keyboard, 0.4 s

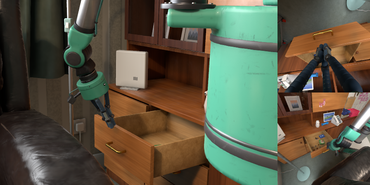R -94 425 1274, 36 91 22, -84 22 49, 2. Camera 574, 0 23 97, 100 -2 0

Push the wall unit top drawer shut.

> d12 f35 w10 l1 x2
